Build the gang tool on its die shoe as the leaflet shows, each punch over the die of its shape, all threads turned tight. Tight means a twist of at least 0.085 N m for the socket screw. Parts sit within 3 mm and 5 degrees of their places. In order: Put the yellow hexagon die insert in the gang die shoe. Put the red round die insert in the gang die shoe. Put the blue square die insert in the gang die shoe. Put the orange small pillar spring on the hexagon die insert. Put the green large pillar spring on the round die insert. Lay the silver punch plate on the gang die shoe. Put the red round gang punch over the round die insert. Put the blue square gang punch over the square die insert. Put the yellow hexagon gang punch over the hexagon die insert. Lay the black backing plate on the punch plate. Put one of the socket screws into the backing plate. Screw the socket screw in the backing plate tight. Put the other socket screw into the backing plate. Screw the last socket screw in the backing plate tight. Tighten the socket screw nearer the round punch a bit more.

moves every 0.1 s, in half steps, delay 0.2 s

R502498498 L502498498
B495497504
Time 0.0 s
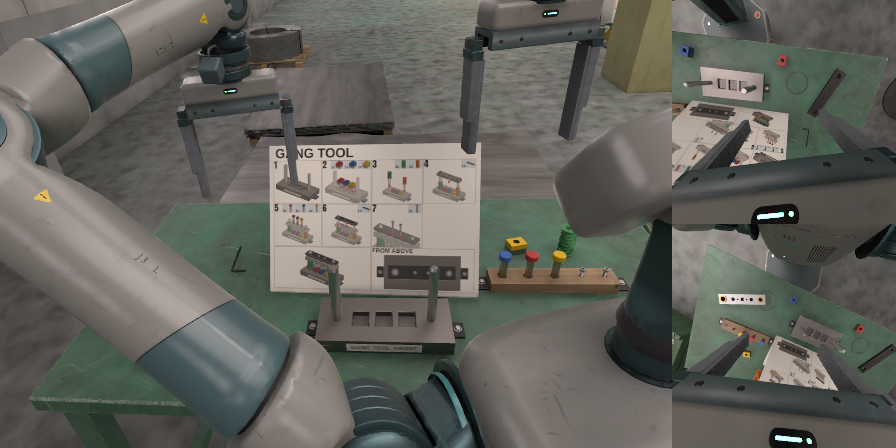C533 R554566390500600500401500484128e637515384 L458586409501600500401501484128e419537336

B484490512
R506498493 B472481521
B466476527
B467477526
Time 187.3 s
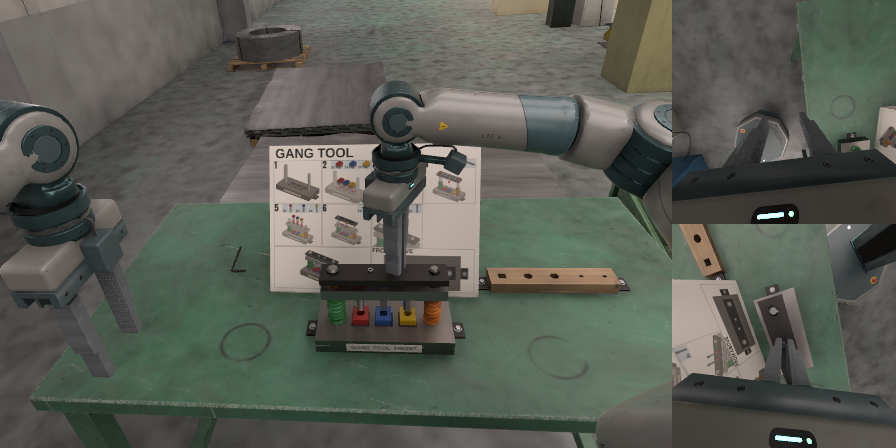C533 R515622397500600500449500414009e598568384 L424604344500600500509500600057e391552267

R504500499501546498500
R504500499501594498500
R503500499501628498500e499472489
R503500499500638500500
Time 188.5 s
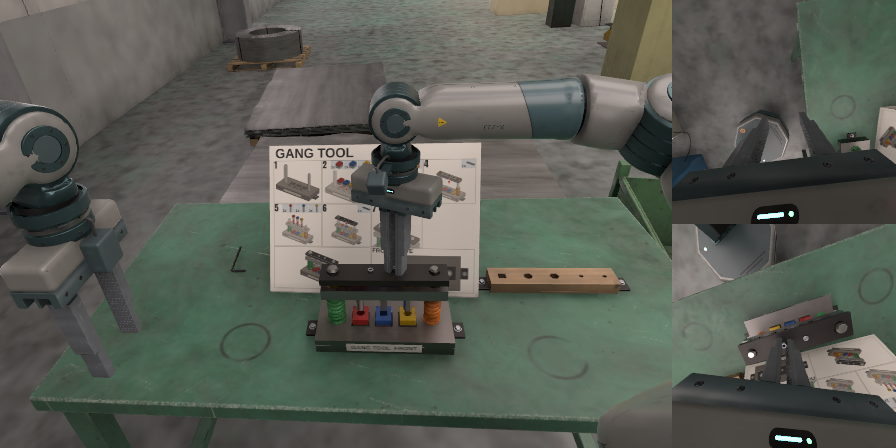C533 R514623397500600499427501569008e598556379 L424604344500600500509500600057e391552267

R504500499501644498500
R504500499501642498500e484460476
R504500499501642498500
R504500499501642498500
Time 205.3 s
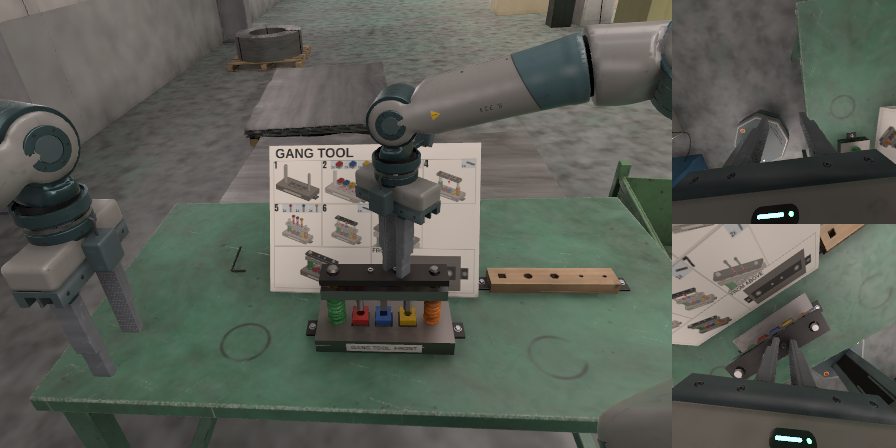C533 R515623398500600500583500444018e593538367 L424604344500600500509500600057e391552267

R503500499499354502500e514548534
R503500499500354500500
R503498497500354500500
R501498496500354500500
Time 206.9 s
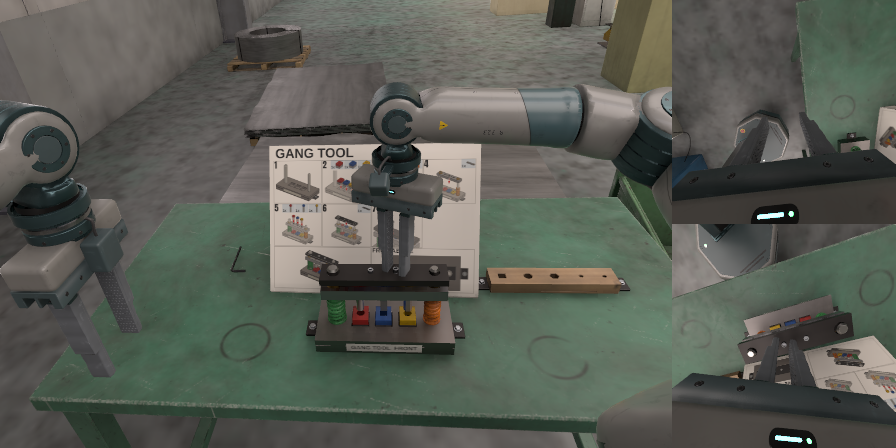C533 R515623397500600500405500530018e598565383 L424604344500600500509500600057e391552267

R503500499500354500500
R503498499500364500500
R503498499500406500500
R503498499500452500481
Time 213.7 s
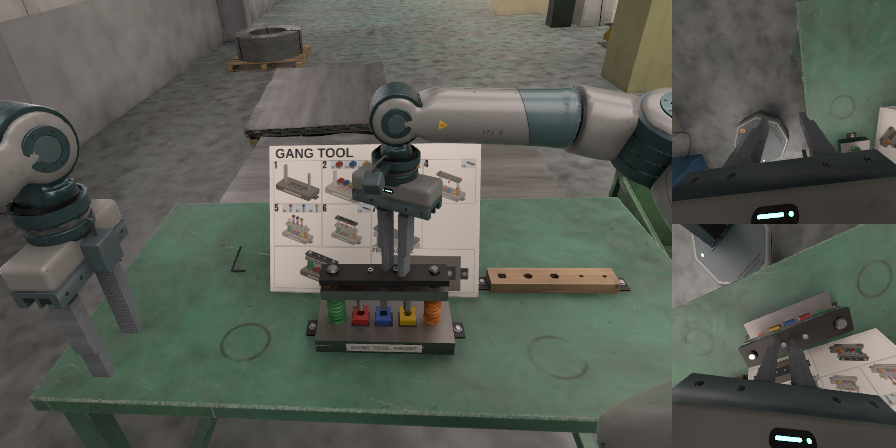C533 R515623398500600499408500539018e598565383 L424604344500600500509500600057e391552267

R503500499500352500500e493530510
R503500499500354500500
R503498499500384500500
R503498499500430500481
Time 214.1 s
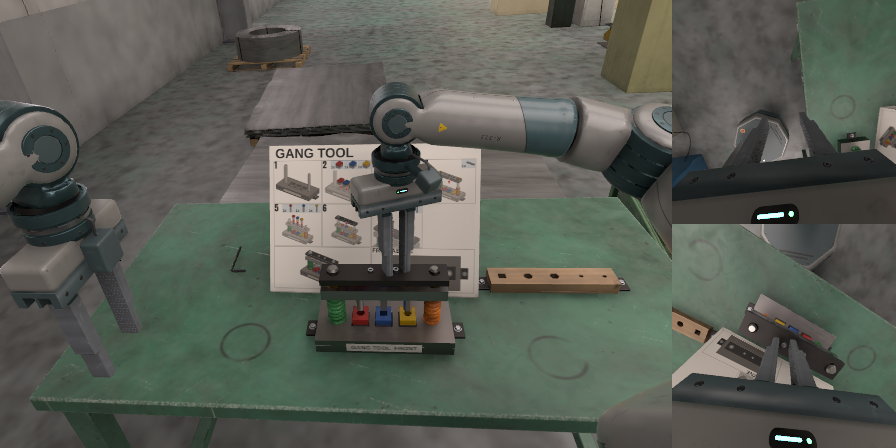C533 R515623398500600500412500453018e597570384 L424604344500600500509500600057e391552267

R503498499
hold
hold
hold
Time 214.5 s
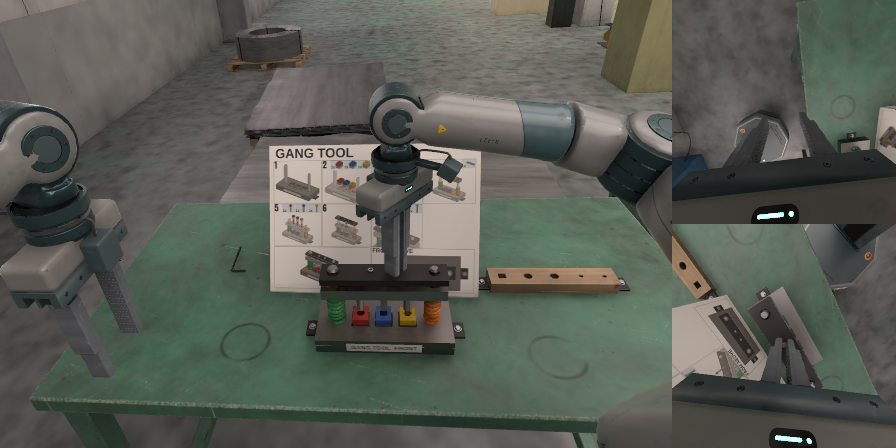C533 R515623397500600499430500429008e597572385 L424604344500600500509500600057e391552267

R504498499502532501500
R504498499502578501500
R504498499500618500500e501476492
R504498499500638500500
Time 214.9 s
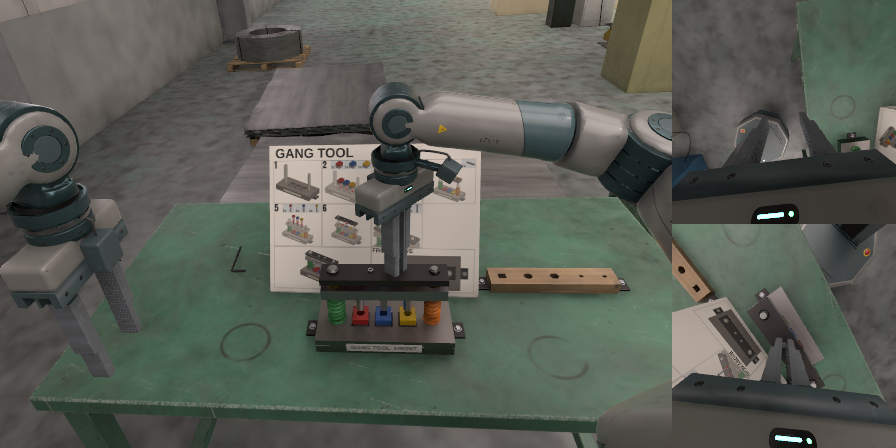C533 R514623397500600500419500442008e597571385 L424604344500600500509500600057e391552267

R504498499500646500500
R504498499501648498500
R504498499500648500500e497468489
R504498499500648500500
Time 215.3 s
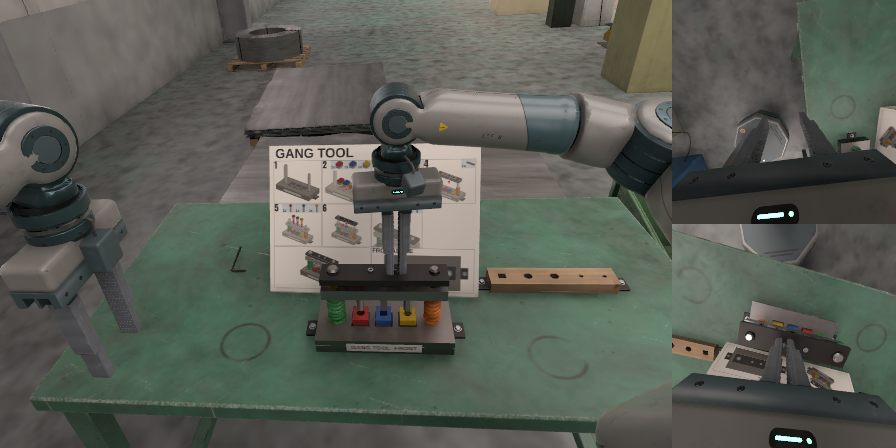C533 R514623397500600500402500521008e598566383 L424604344500600500509500600057e392552267

R504498499500648500500
R504498499500648500500e497464484
R504498499500648500500
R504498499500648500500
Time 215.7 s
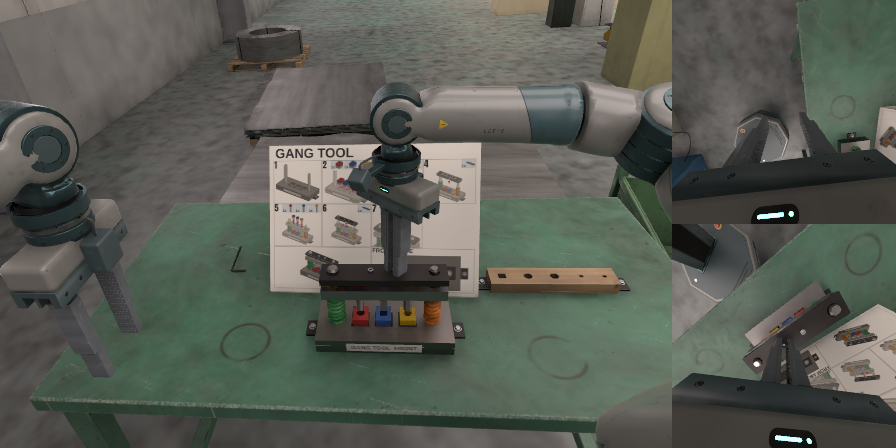C533 R514623397499600499454500589008e598560381 L424604344500600500509500600057e391552267

R504498499501648498500
R504498499501648498500e488460479
R504498499500648500500
R504498499500648500500e487456475
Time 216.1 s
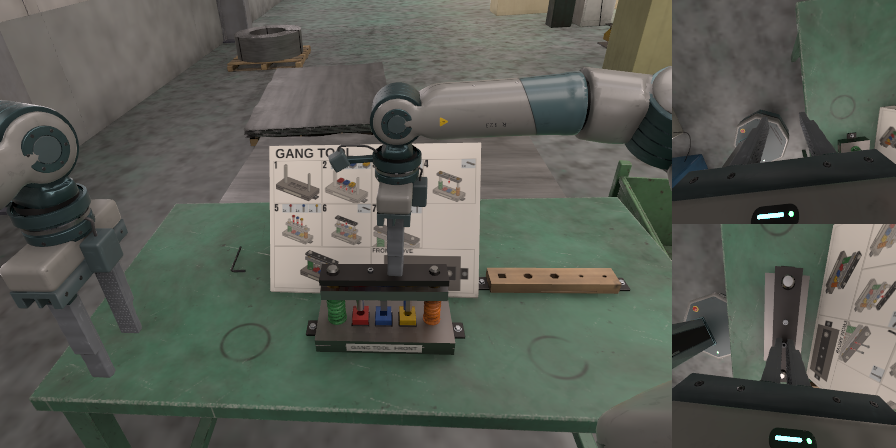C533 R514623397499600500539500592008e598554378 L424604344500600500509500600057e391552267

R504498499500646500500
R504498499500646500500
R504498499500646500500e479454468
R503498499500648500500
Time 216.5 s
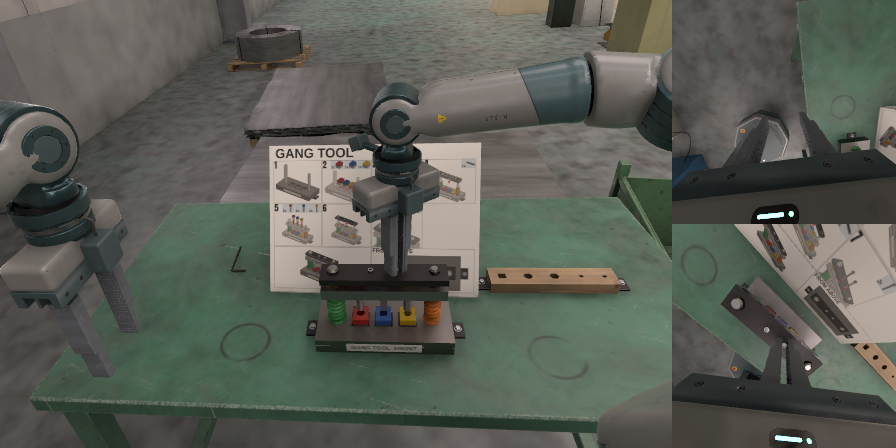C533 R514623398499600500596501530008e597546373 L424604344500600500509500600057e391552267

R503498499501648498500
R503500499501648498500
R503500499501646498500
R503498499500646500500e463454457
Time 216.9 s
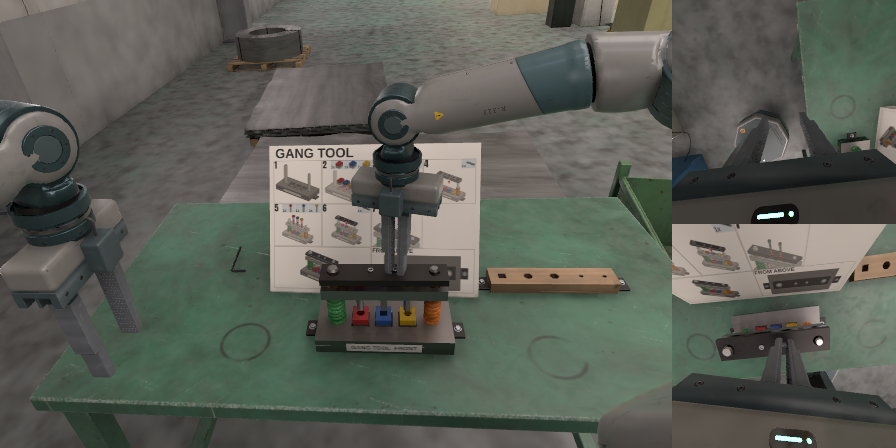C533 R515623398500600500584501445008e593538367 L424604344500600500509500600057e392552268

R503498499500646500500
R503500499500646500500
R503498499501616498500
R503498499501568498500
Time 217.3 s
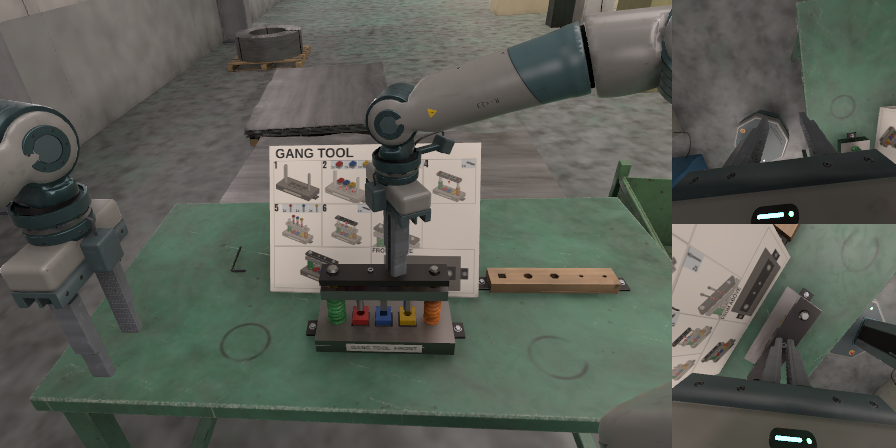C533 R515623397500600500511500401008e587530359 L424604344500600500509500600057e391552268

R503498499500528500500
hold
hold
hold
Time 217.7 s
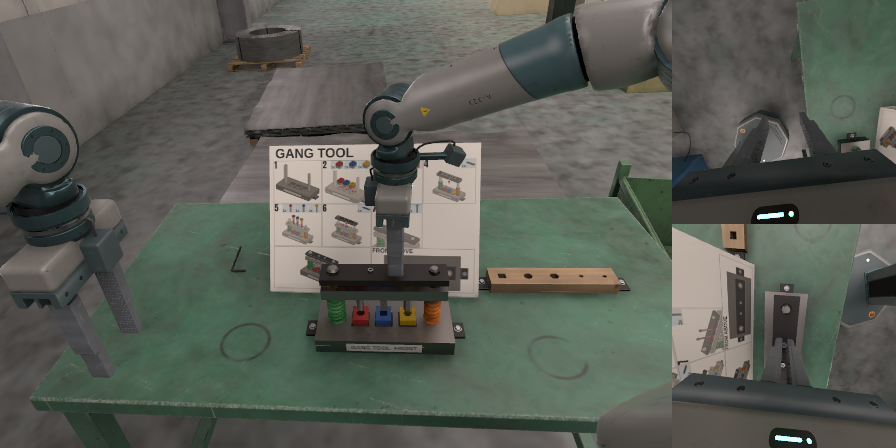C533 R515623397501600500481500402008e584527356 L424604344500600500509500600057e391552268

R503498499500500500510
hold
hold
hold
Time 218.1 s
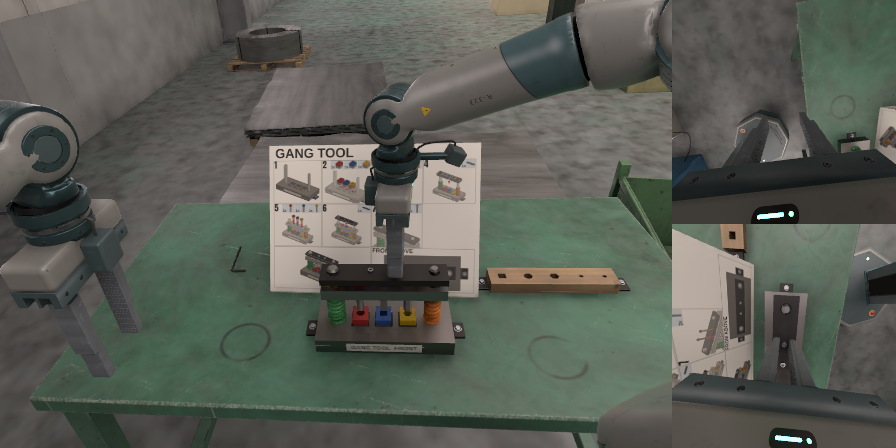C533 R514623397500600500481500402018e584527356 L424604344500600500509500600057e391552267

R503498499500488500500
R503498499500446500500
R503500499500400500500
R504500499500368500500
R504500499500358500500
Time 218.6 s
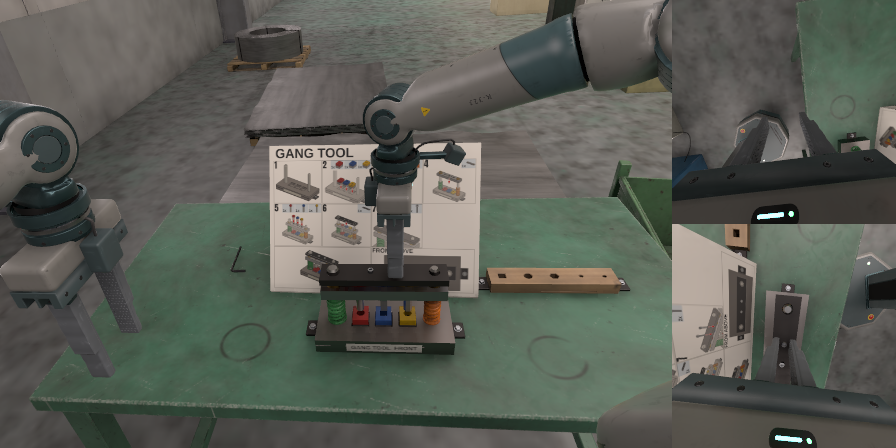C533 R514623397501600500498500400018e586530359 L424604344500600500509500600057e391552267

R503498499499354502500
R503498499499354502500
R503498499499354502500e523548539
R503498499500354500500
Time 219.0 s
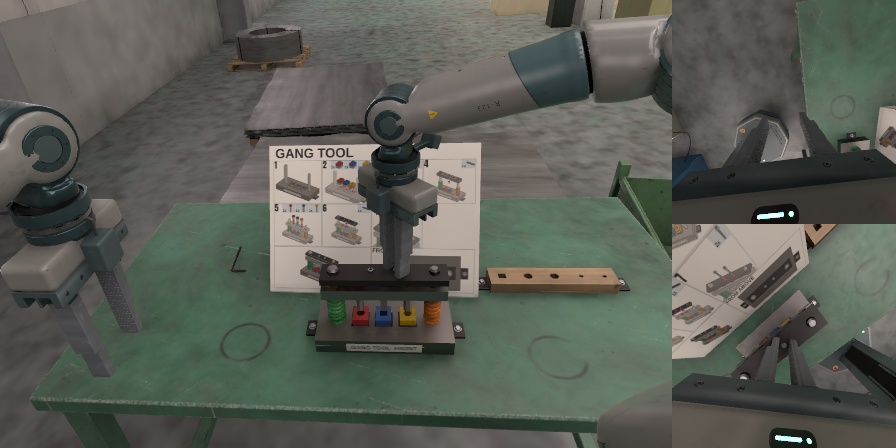C533 R515623397500600500574500432018e593538367 L424604344500600500509500600057e391552267

R503498499500354500500
R501498498500354500500
R503498499499354502500
R503498499499352502500e510546528
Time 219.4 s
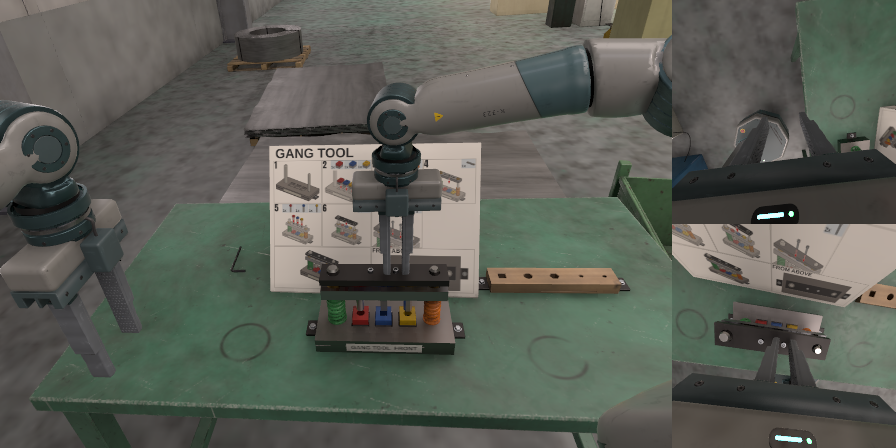C533 R515623397500600500599500513018e596546373 L424604344500600500509500600057e391552267

R503498499499352502500
R503498499500352500500
R503498499500354500500
R503500499500354500500e500542521
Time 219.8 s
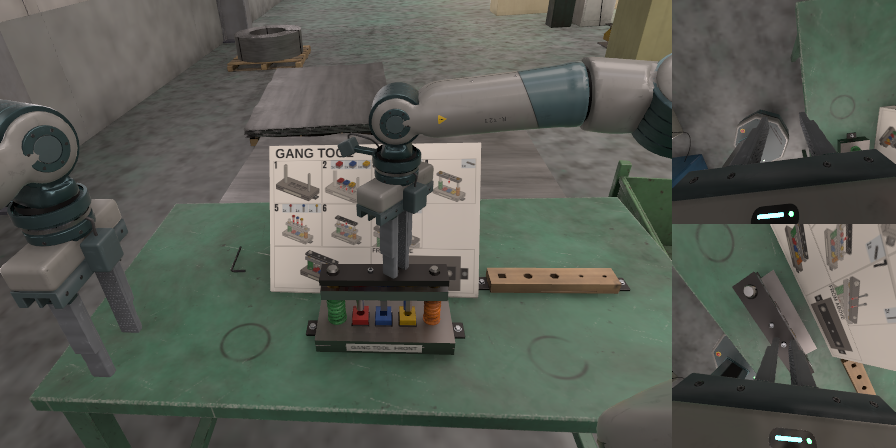C533 R515623398500600500553501585018e598553377 L424604344500600500509500600057e391552267

R503500499500354500500
R503500497500354500500
R503498497500352500500e497538516
R503498499500352500500
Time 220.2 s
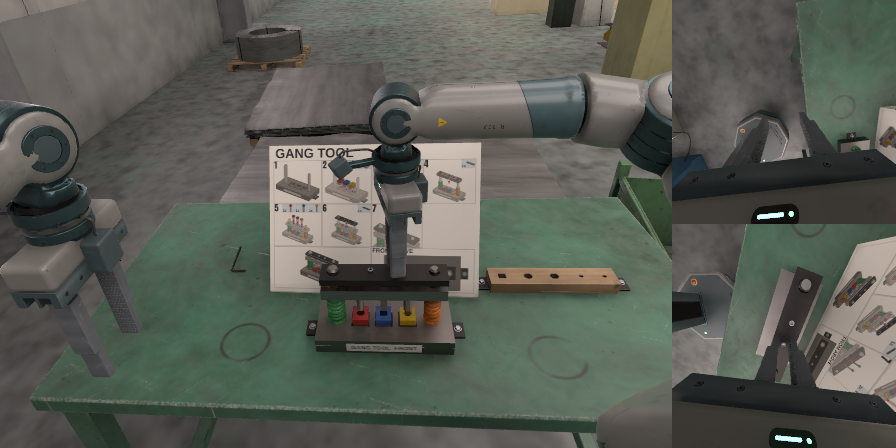C533 R515623398500600500469500595018e598560381 L424604344500600500509500600057e391552267

R503498499500352500500
R503500499500354500500e494534513
R503498499500354500500
R503498499500354500500
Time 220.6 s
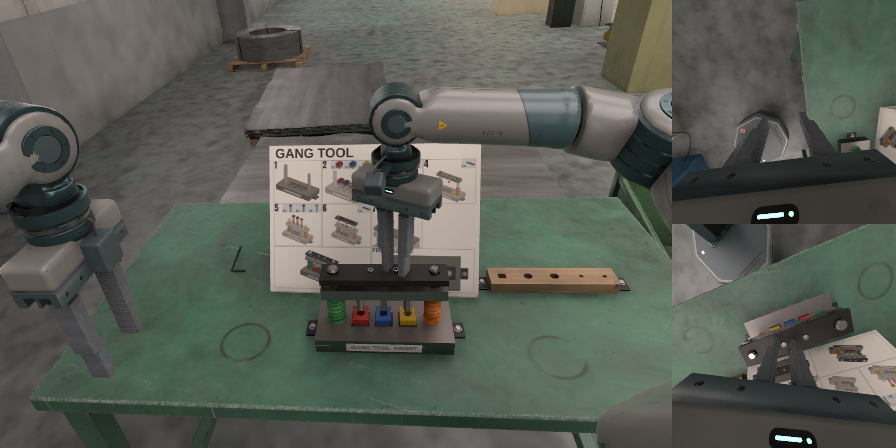C533 R514623397500600500407500536018e598566383 L424604344500600500509500600057e391552267

R503498499500354500500
R503500499500364500500e493526508
R503498499500406500500
R503498499500452500481
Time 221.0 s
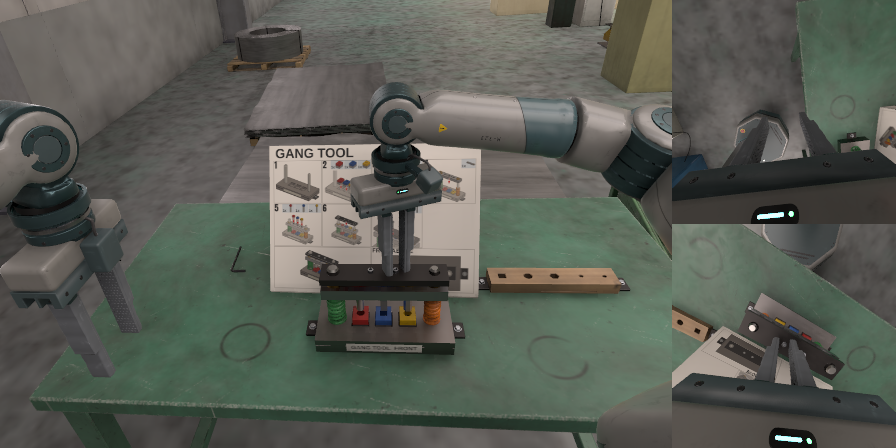C533 R515623397500600500412500452018e597571385 L424604344500600500509500600057e391552267

hold
R504498499
hold
hold
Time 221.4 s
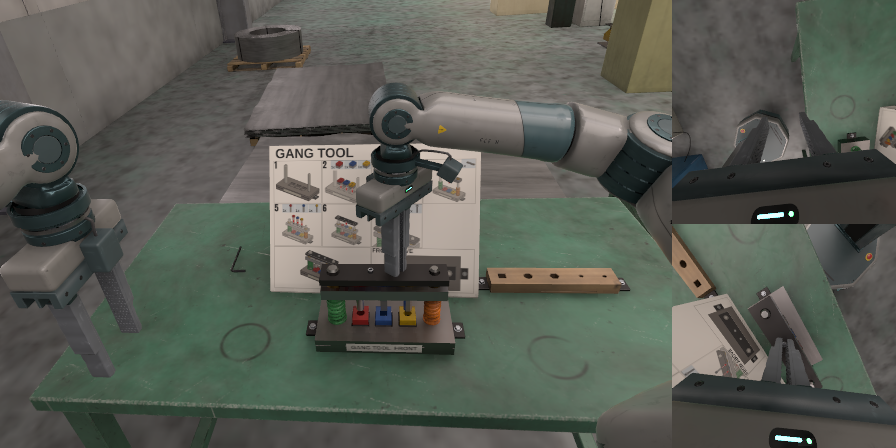C533 R514623397500600500431500428008e597572385 L424604344500600500509500600057e391552267

hold
R504498499500548500500e501468490
R504498499500598500500
R504498499500634500500e501452484
R504498499501644498500
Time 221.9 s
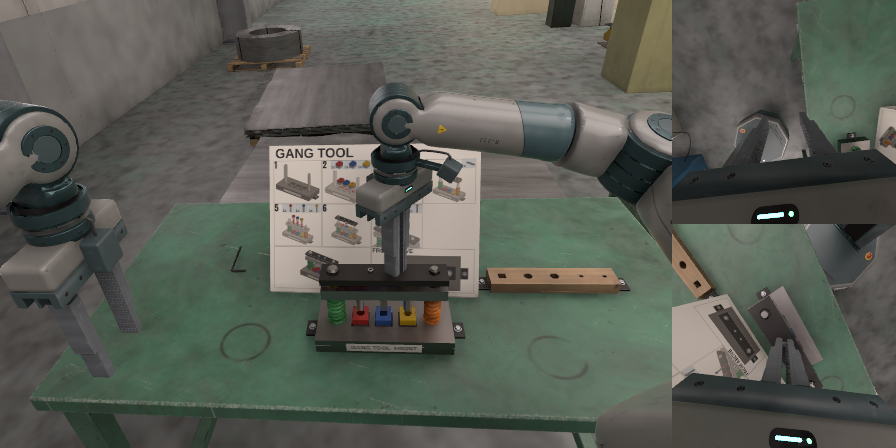C533 R514623397500600499421500438007e598568384 L424604344500600500509500600057e391552267

R504498499501648498500
R505498497501648498500e497464484
R503498499500642500500
R503498499500636500500
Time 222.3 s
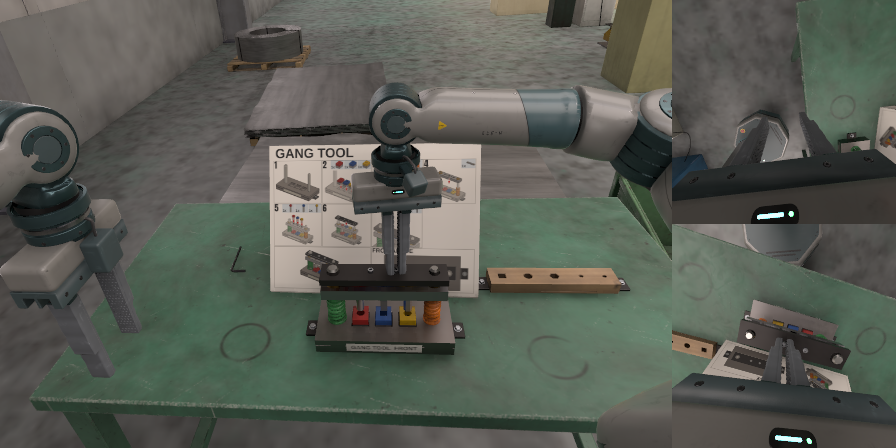C533 R514623398500600499402500518007e598562381 L424604344500600500509500600057e391552267

R503498499500636500500
R503498499500640500500
R503498499500644500500
R503498499500646500500
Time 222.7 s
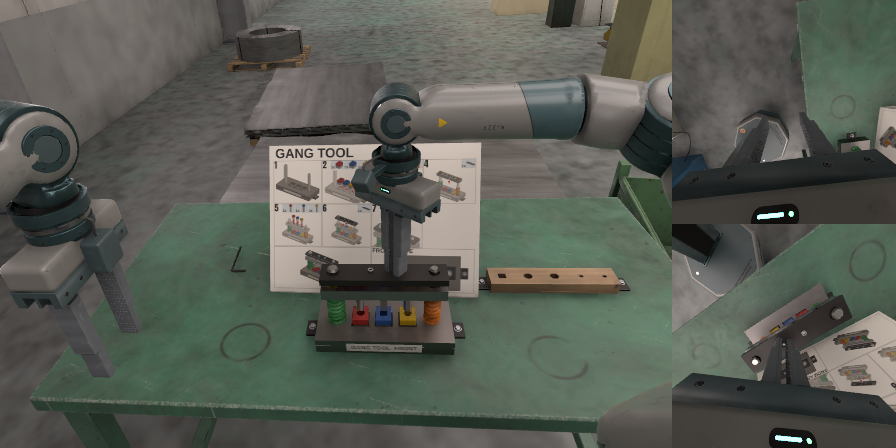C533 R515623397500600499447501584007e598556379 L424604344500600500509500600057e391552267

R503498499501646498500
R503498499501646498500
R503498499500646500500e487458475
R503498499502648501500
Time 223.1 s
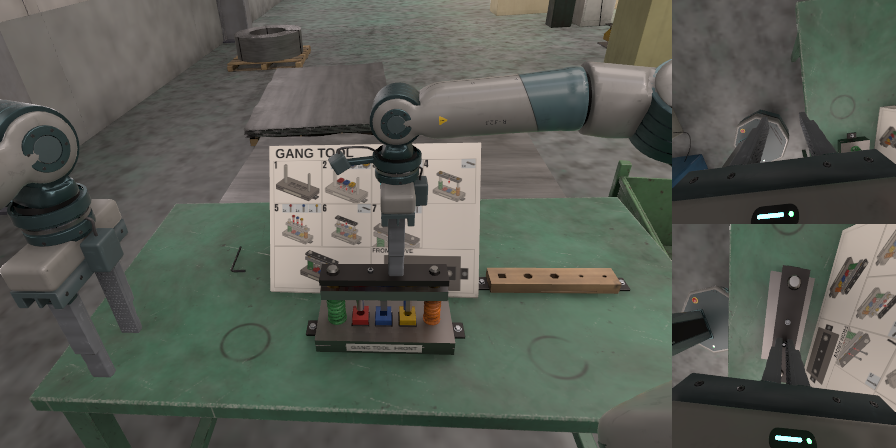C533 R515623397500600499530501595007e597550376 L424604344500600500509500600057e391552267

R503498499502648501500
R503498499501648498500
R503498499500646500500e475456467
R504498499500646500500
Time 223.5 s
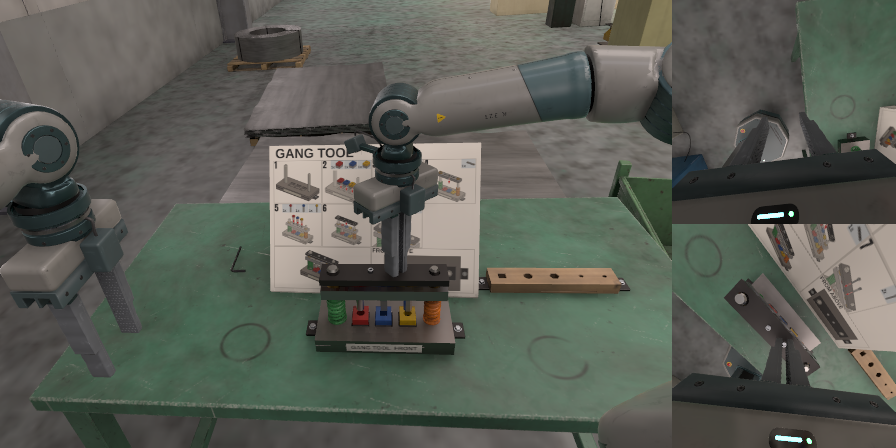C533 R514623397499600500593501538007e595543371 L424604344500600500509500600057e391552267

R503498499500470500500
hold
hold
hold
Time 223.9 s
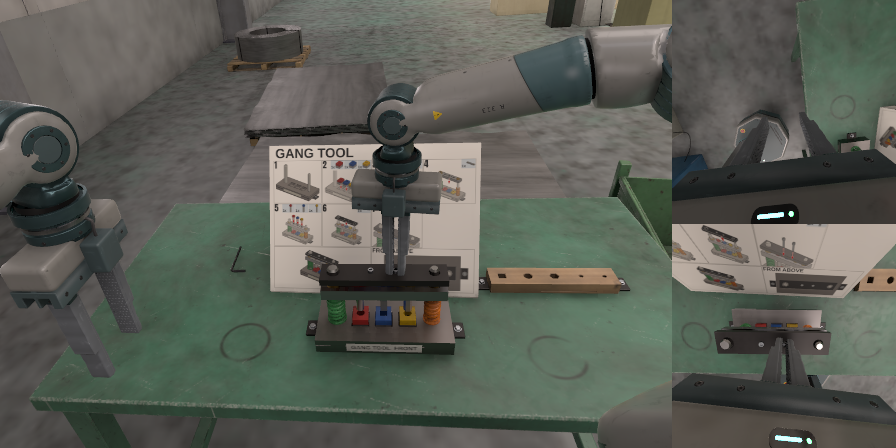C533 R514623397500600500599500486008e594540368 L424604344500600500509500600057e391552267

hold
R502498501502542501500
R502498501502590501500
R502498501502626501500e475458465
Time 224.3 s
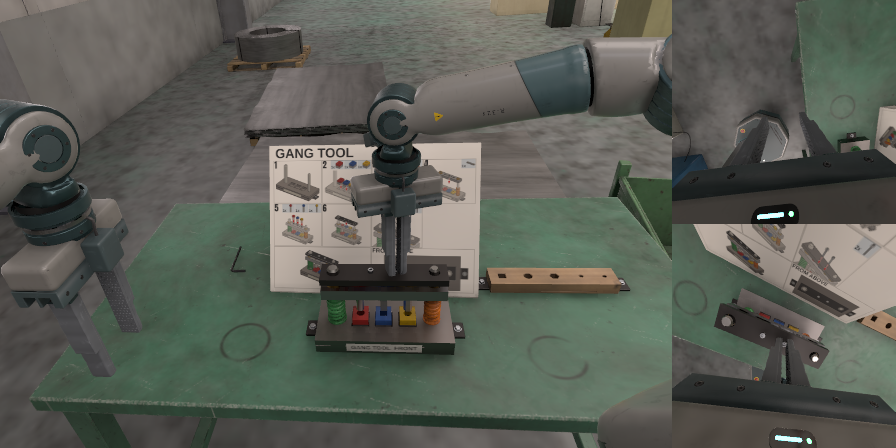C533 R514623397500600500598500518007e595542370 L424604344500600500509500600057e391552267

R503498499502638501500
R503498499500642500500
R503498499500642500500
R504498499500642500500
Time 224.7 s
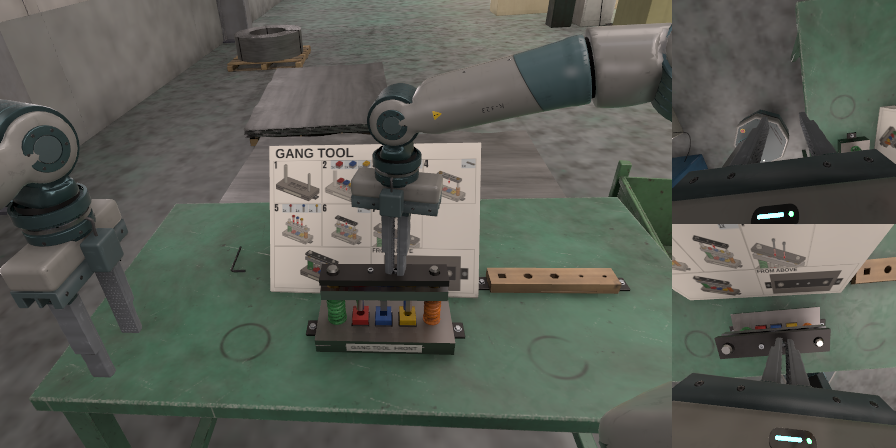C533 R514623397499600501586501449008e591534364 L424604344500600500509500600057e391552267

R504498499501634498500
R504496499500594500500
hold
R503496499500518500500
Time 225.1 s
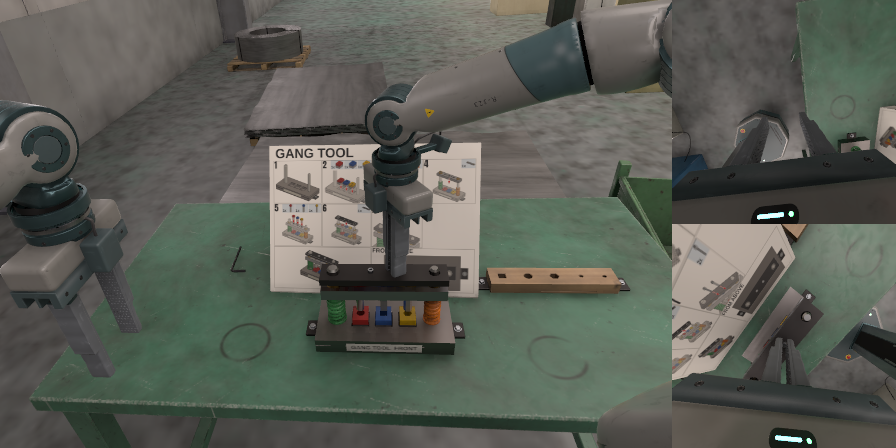C533 R515623397500600500522500402008e585528357 L424604344500600500509500600057e392552268

hold
hold
hold
hold
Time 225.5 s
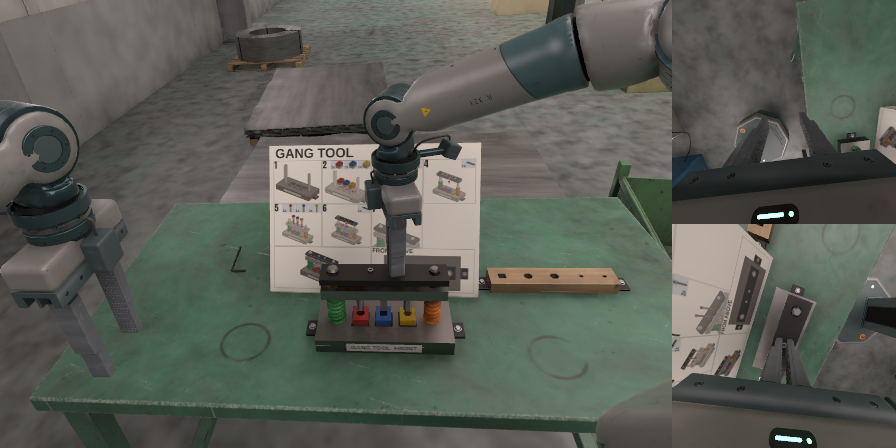C533 R515623397500600500509500400008e584527356 L424604344500600500509500600057e392552268

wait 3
R503494499502500501511
hold
R503496499
hold
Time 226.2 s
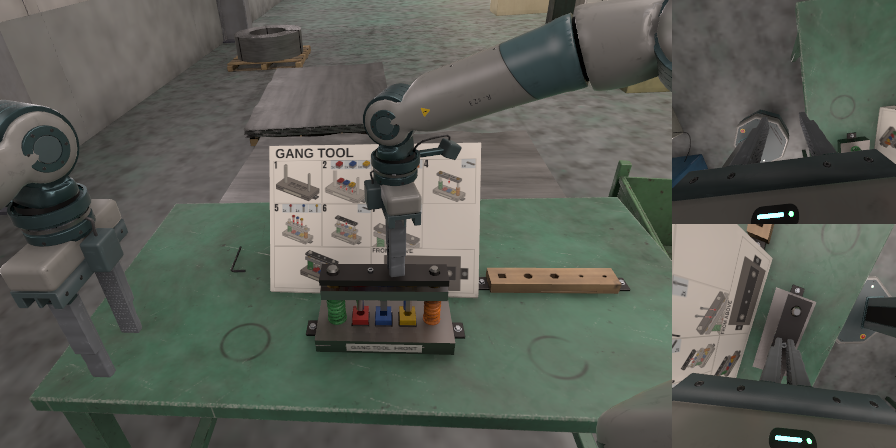C533 R515623398500600501509500400019e584527356 L424604344500600500509500600057e392552267

R503498499500480500500e509516519
R503490499500444500500
R498486499500410500500e528540544
R492486499500392500500e520544544
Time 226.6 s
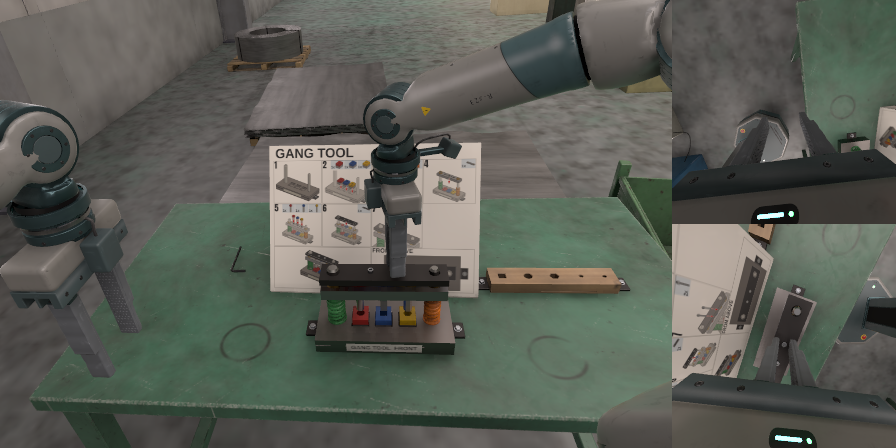C533 R514622397501600501515501401019e586528358 L424604344500600500509500600057e391552267

R481490500500388500500
R472494502500388500500
R466496502500386500500
R464498501500386500500
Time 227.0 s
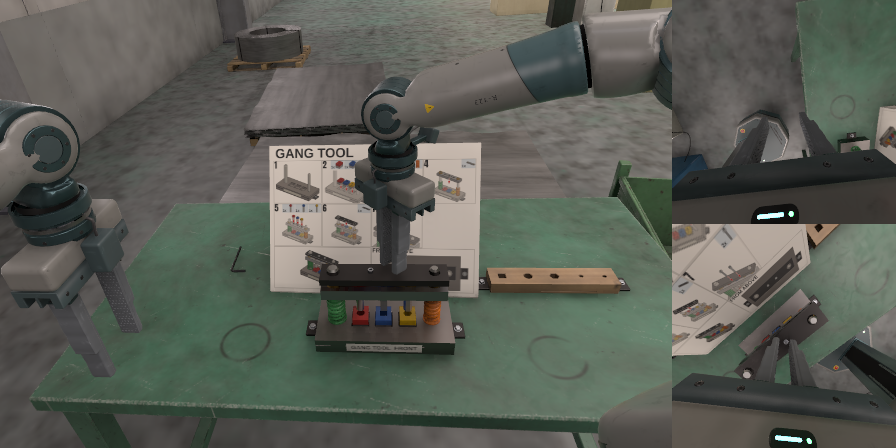C533 R512620398500600501570500429019e589535365 L424604344500600500509500600057e391552267

R466500502499386502500
R473502500499386502500
R483504501500386500500e490540526
R492506499500386500500e495538523
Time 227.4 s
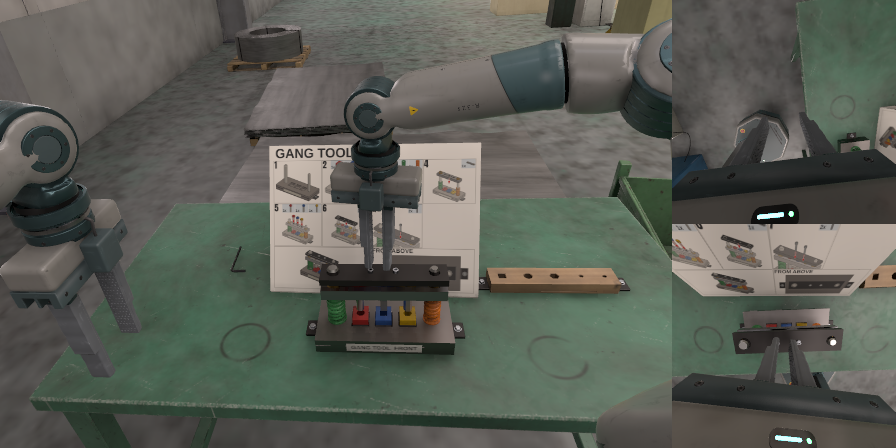C533 R506620398500600500599500489019e586544370 L424604344500600500509500600057e391552267

R499508497500386500500e501538523
R503510497499386502500e505540525
R503506499499408502500e504534520
R503504499500444500500
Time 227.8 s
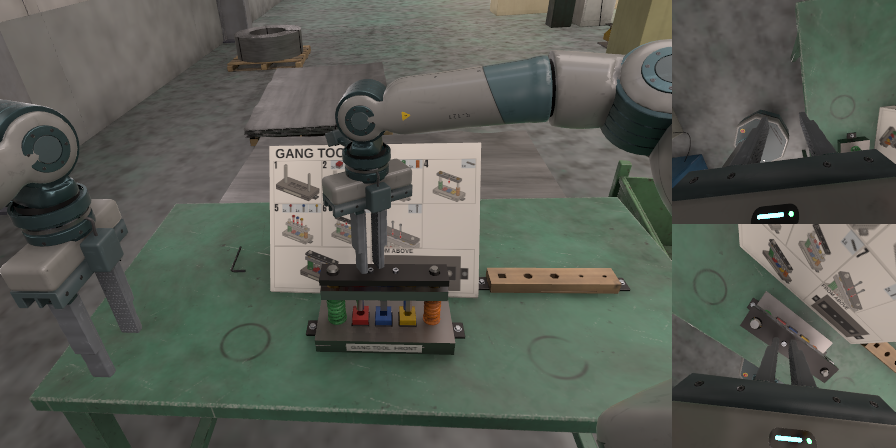C533 R504622398500600500584500554019e586550374 L424604344500600500509500600057e391552267

R503500499500476500481
hold
hold
hold
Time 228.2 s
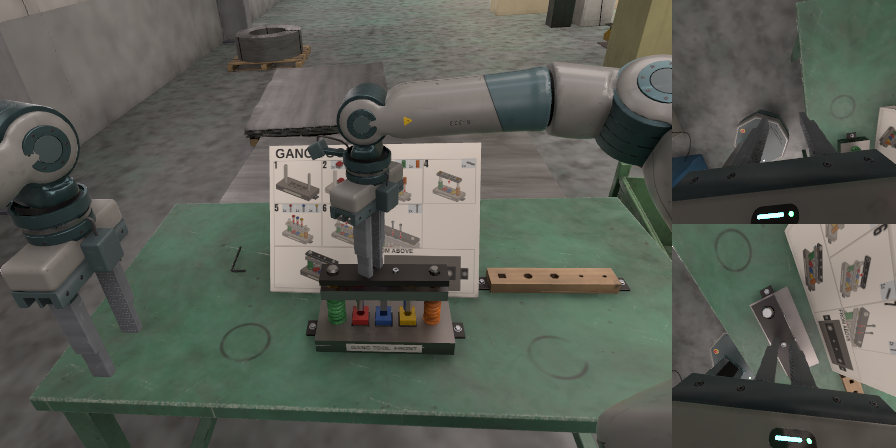C533 R504623398500600499561501579009e587552376 L424604344500600500509500600057e391552267

R503498499500524500500
R503498499500564500500
R503498499502600501500
R503498499502618501500
